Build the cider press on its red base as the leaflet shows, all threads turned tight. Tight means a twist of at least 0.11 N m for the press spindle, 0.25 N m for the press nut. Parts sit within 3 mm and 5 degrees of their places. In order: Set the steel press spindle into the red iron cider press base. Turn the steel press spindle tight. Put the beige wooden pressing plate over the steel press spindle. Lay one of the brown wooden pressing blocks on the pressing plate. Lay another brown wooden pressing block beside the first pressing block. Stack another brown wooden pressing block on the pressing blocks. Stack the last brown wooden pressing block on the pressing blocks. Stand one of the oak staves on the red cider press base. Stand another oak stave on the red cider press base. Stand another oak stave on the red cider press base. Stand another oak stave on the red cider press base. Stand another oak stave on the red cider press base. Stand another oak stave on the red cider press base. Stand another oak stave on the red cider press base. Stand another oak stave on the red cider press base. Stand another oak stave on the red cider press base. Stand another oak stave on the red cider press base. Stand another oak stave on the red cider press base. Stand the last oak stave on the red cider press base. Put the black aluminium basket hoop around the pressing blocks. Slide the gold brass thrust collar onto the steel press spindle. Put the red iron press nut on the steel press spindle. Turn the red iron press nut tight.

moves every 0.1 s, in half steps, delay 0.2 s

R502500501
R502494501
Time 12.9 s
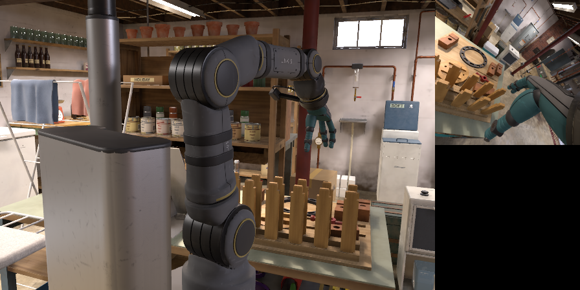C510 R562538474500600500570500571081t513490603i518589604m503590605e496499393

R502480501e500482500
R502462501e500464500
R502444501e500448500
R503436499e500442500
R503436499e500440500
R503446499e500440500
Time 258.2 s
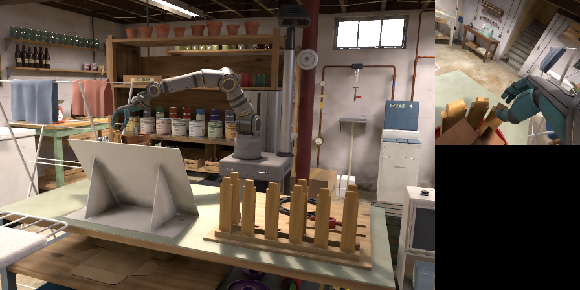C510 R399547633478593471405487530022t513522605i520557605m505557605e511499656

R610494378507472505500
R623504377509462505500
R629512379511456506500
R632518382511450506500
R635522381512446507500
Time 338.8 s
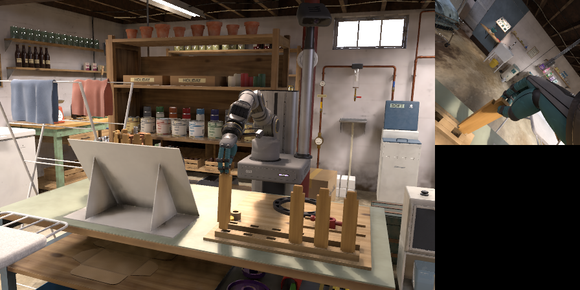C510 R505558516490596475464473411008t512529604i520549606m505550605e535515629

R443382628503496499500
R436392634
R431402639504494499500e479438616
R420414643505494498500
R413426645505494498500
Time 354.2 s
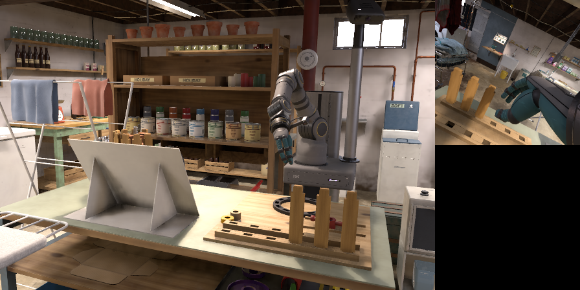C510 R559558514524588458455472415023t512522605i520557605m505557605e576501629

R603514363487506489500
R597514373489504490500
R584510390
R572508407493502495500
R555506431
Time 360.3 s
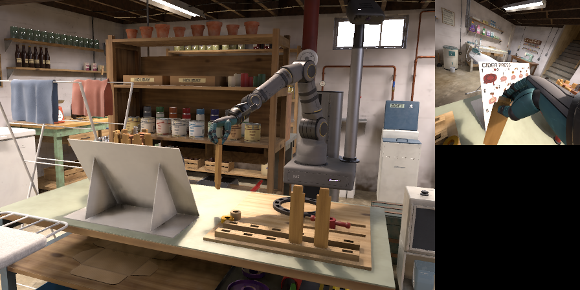C510 R498551573487583445402480493008t512530604i520550605m505551605e589489643

R368480624503540497500t503513496i499493498m499494497
R369480627503538497500
R370482625503534497500
R370486625501532496500
R375492621501526498500
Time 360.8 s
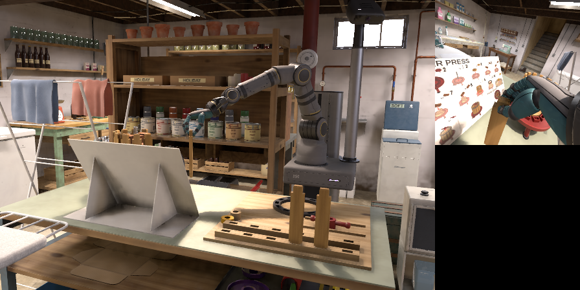C510 R469547600475585453404483521008t512529604i520549605m505550604e580494639

R383500611501520498500
R399506595
R416510580
R437512562499504502500
R454510545
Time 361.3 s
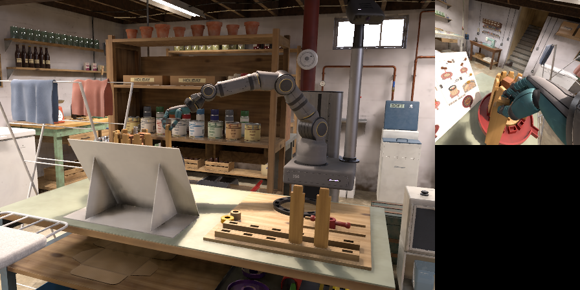C510 R449546619471585457407485532008t512529604i520549605m505550604e564504642

R473506527
hold
hold
Rt503514495m500496499
hold
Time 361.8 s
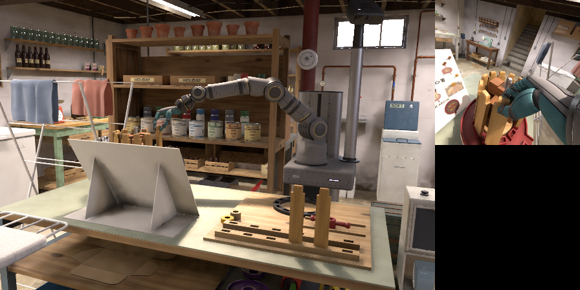C510 R441548627470585457407484534008t512529605i520549605m505550604e558508645

hold
hold
hold
R503500497
hold
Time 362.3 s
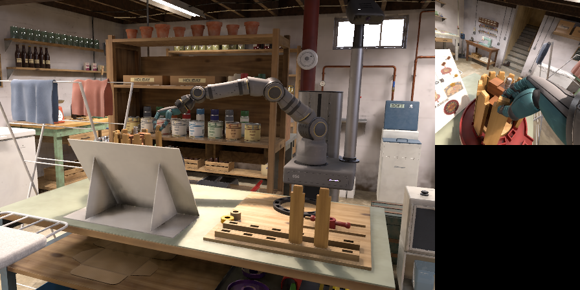C510 R441548627470585457407484534008t513530604i520549605m505551605e558508645

hold
hold
R501498498
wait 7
R494500498
R488502498499502502500
R482502498499504504500
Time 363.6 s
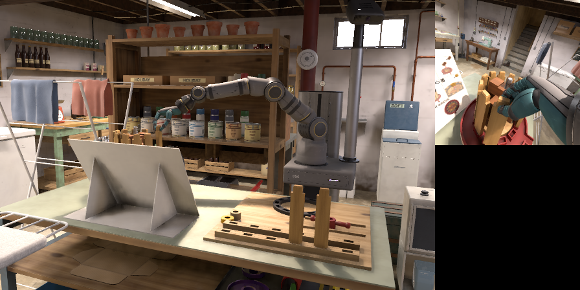C510 R441548626470585457407484534008t513530604i520549605m505551605e559508644

R480502497499506504500
R484502496499506504500
R488502498
R492502497
R496502499499502502500
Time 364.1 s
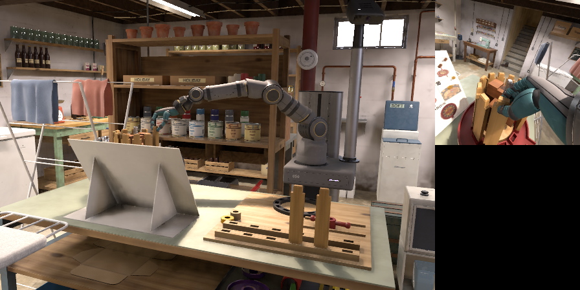C510 R438549626467584457409483537008t513530604i520549605m505551605e557511643

R498506499
R500508500
R500512500t501514496m500495498
R500514500
R501512498
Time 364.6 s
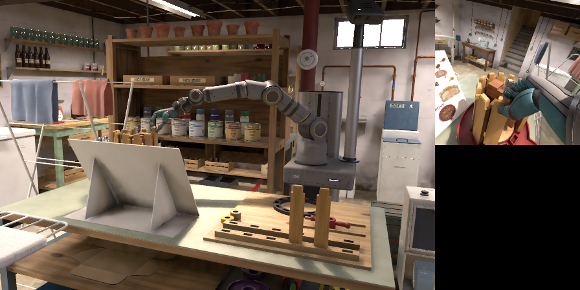C510 R437550626466584457409482538008t512530604i520549605m505551605e556512643

hold
hold
hold
hold
R500510500
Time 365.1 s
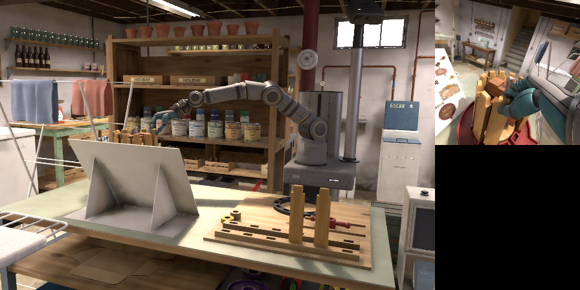C510 R438552626466584457409482538008t512530605i520550605m505551605e556512643

R500520500t502510496i499494498m500496498
R500524500t501504499i500498499m500499499
R500520500t500499500i500501500m500501500
R500514500t500499500i500502500m500502500
Rt500498500i500502500m500502500
Rt500498500i500502500m500502500
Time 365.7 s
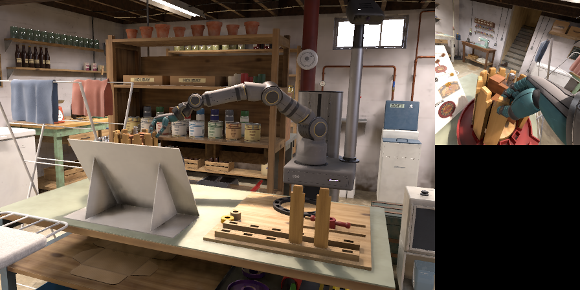C510 R437555626466584457409482538011t512528605i521551606m505552605e556512643

R501502498t500494500i500504500m500505500
Rt500496500m500503501
Rm500501501
Ri499501500
Rm500499500
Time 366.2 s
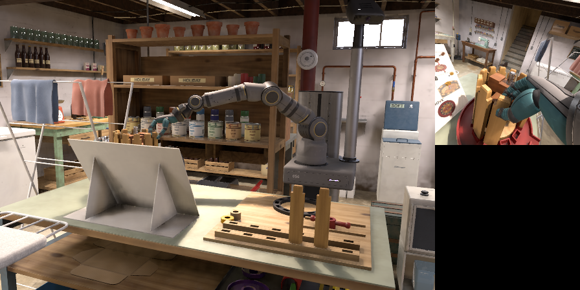C510 R437556626466584457409482538020t512523605i521555606m505556605e556512643

hold
R500494500
R500474500
R503454497t501498500i500502500m500502500
R509442488
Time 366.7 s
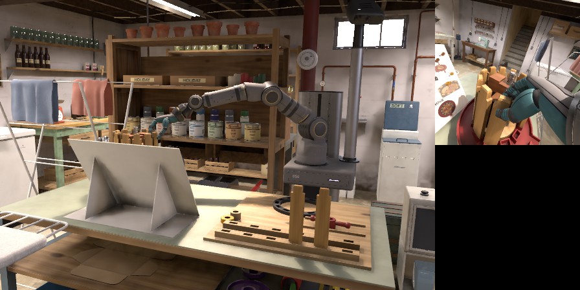C510 R437555626466584457409482538020t512523605i520556606m505555605e556512643

R520440475
R542444449502498501500
R562446423504496501500
R584448397509490505500
R597448378514484509500
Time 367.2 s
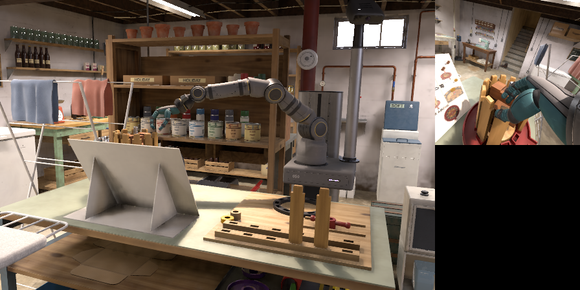C510 R442544620466584457409481537024t513521605i520558606m505557606e561507640

R607450369519476513500
R611452364522470514500
R612456362526466516500
R610460361529464519500
R611466359531460520500
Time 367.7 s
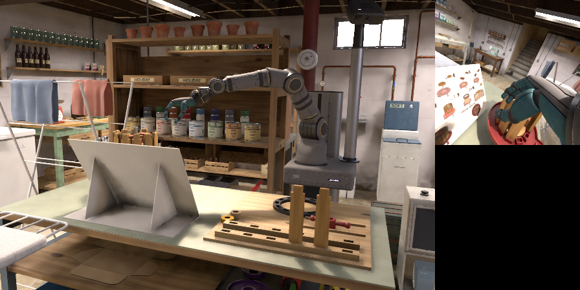C510 R462535596465586462407470520024t513521605i520558606m505557606e578498632

R611470357532458522500
R613476358534454523500
R614482356536452524500
R614490356538452524500
R614498356540450525500
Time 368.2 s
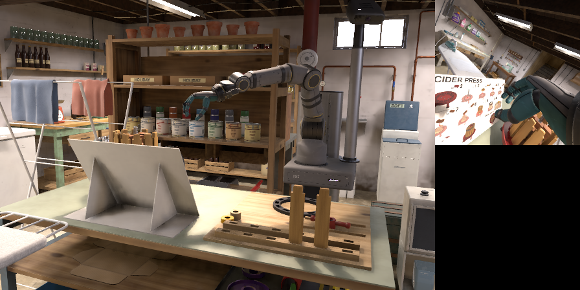C510 R483529569461588471411456486024t513521605i520558606m505557606e592495627

R616506357539450527500
R615512359539450527500
R616522361539450527500
R616530361539450527500
R617542366538450524500
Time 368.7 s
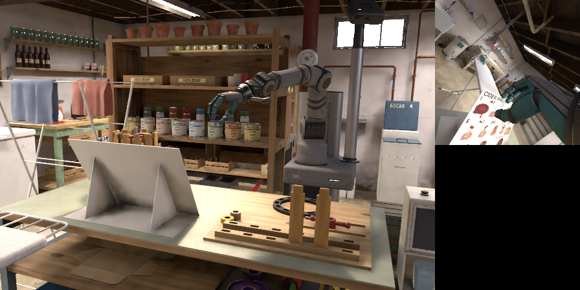C510 R505530542454586480431451447024t513521605i520558606m505557606e600497621

R617550370536452524500
R618560375534454523500
R618568379532456522500
R618576385530460522500
R618580392527464518500
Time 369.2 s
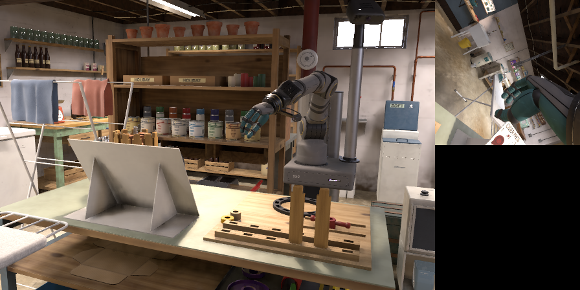C510 R530541514444582486463460416024t513521605i520558606m505557606e604504612

R612582402524470515500
R602580413517476511500
R586572427510484508500
R572560441505490504500
R556546457
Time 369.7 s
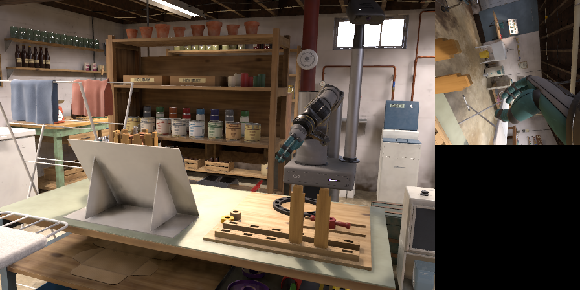C510 R550556497439578487482470406024t513521605i520558606m505557606e607517603

R539532469
R521518482
hold
hold
hold
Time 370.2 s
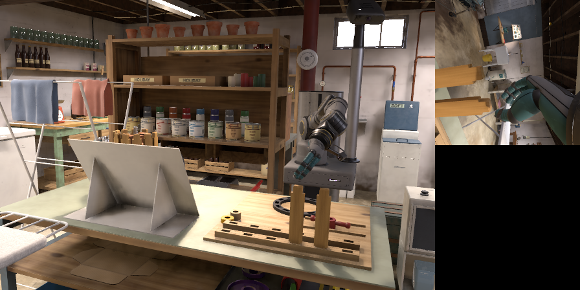C510 R557561491439578486483470406024t513521605i520558606m505557606e608525599

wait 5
R497498503
R495498502
hold
hold
hold
R499502502
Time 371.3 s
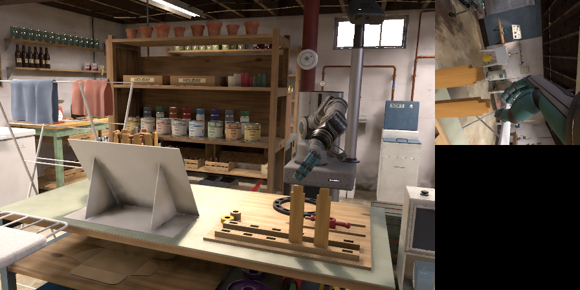C510 R556561491439578486483470406024t513521605i520558606m505557606e608525599

R497514501
R497528501
R497540501
R497546501t500505500i500496500m500497500
R498542499t500507500i500494500m500494500
R500538500t500507500i500494500
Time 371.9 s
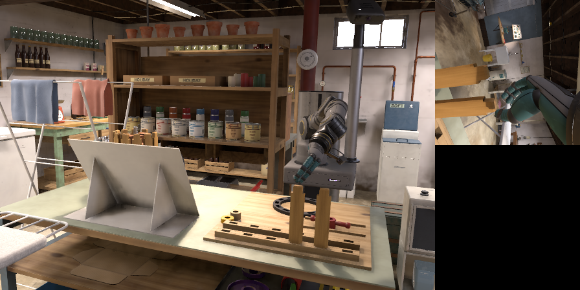C510 R556566492439578486483470406022t513522605i520557606m505557606e609527598

Rt500506500i500494500m500494500
Rt500506500i500494500m500494500
Rt500502499i500497499m500499499
R497504501t501507497i500497498m500497498
Rt502513496i499495498m500495497
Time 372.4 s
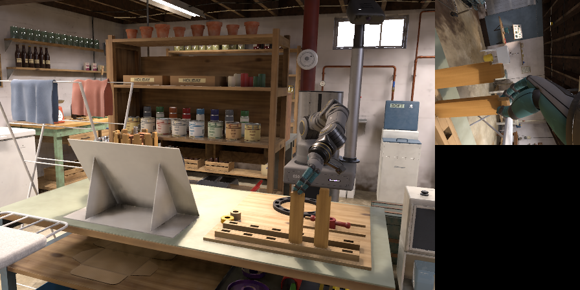C510 R556571491439578486483470406010t512528606i520550606m505551606e610529598

Rt502516495i499493498m500493497
Rt503514495
hold
R497498501i498493497
R497480501
